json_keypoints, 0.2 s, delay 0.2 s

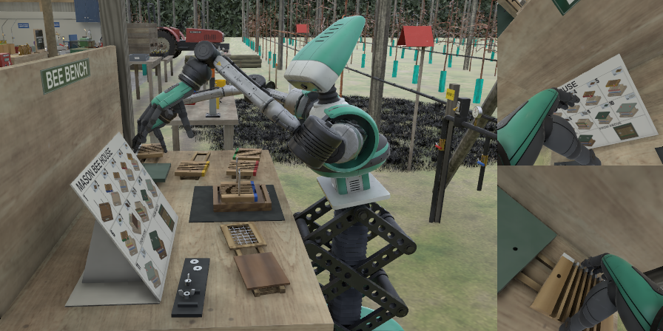R 729 -333 48, 2 0 -100, 100 5 2, 96, tips 15 -13 123, 21 109 123, 3 108 124, -12 109 120, -28 99 105. L 558 361 280, 1 0 -100, -97 -26 -1, 96, tips 15 12 123, 21 -106 124, 4 -106 125, -13 -107 122, -28 -104 102. Base. Camera 402 1453 547, -4 -95 -30, -100 4 0
{"right": {"points": [726.2, -333.0, 167.5, 670.9, -336.4, 46.2, 786.7, -330.2, 48.8], "thumb": [15.1, -12.8, 122.7], "index": [21.3, 109.4, 122.8], "middle": [3.2, 108.0, 124.0], "ring": [-12.4, 108.8, 120.0], "little": [-27.6, 99.2, 105.0]}, "left": {"points": [557.4, 361.2, 400.4, 502.2, 345.9, 280.0, 614.3, 375.7, 280.7], "thumb": [15.1, 12.0, 123.1], "index": [21.1, -105.7, 124.2], "middle": [4.0, -106.2, 125.3], "ring": [-12.5, -106.9, 121.5], "little": [-28.1, -104.4, 102.2]}, "base": [0.0, 0.0, 0.000]}

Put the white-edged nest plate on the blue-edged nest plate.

{"right": {"points": [658.8, -285.2, 206.7, 612.9, -311.1, 85.4, 711.0, -258.2, 88.2], "thumb": [15.9, 2.7, 126.4], "index": [21.1, 99.1, 125.8], "middle": [3.5, 104.7, 124.6], "ring": [-13.5, 105.4, 121.1], "little": [-28.3, 101.9, 103.2]}, "left": {"points": [556.1, 361.2, 400.9, 501.1, 346.0, 280.5, 613.2, 375.8, 281.4]}, "base": [0.0, -0.1, 0.000]}
